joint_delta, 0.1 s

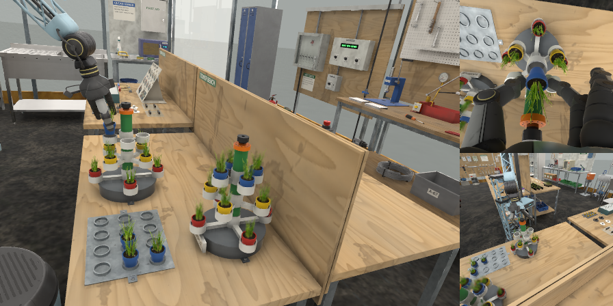R joints 54 6 15 129 7 30 -114, 478 -313 1048, 26 -10 -96, 36 93 0, 39, tips 0 -32 176, 30 108 170, 0 31 178, -30 109 170. Torso joints 475. Camera -15 -1368 1408, 69 62 -37, 69 -72 10

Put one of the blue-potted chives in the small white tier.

R500501500501501498499485t500505499i500499501m500493498r500502499
